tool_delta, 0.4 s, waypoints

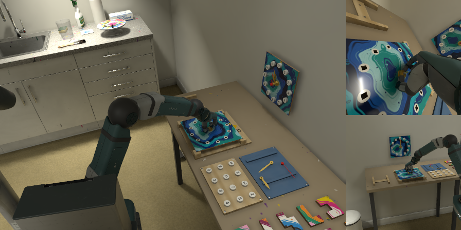R 110 851 960, 4 100 -4, 68 0 73, 6, tips 18 33 106, 19 64 108, 6 44 67. Base. Camera 872, -5 61 79, 100 9 0

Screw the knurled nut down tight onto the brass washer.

R501500501500507510494t501519488i502481489m500500497
